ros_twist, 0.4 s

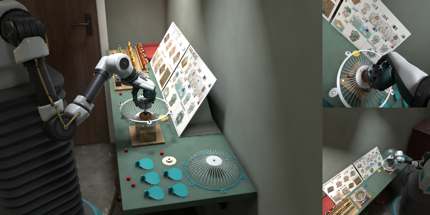R 394 -319 171, 1 4 -100, 95 -32 0, 33, tips 15 14 124, 15 79 125, 7 45 63, -10 42 56, -22 42 51. Base. Camera -338 -1302 848, 55 67 -50, 77 -64 -1

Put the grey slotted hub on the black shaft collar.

twist: {linear: {x: -0.001, y: -0.002, z: -0.061}, angular: {x: 0.00, y: 0.00, z: -0.02}}
gripper: {position: 0.018}
thumb: {thumb_x: 0.000, thumb_y: 0.000, thumb_z: 0.000}
index: {index_x: 0.000, index_y: 0.000, index_z: 0.000}
middle: {middle_x: 0.000, middle_y: 0.000, middle_z: 0.000}
ring: {ring_x: 0.000, ring_y: 0.000, ring_z: 0.000}
little: {little_x: 0.000, little_y: 0.000, little_z: 0.000}
cmd_vel: {linear: {x: 0.000, y: 0.000}, angular: {z: 0.000}}
